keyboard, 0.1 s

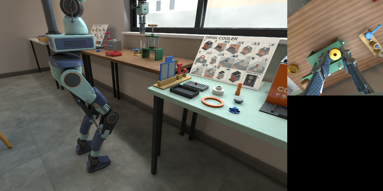R -11 28 1338, 1 100 1, -48 0 88, 27. Base. Camera 1036, 0 42 91, 100 0 0

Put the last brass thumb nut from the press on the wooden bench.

> a16 f12 s9 e7 x27
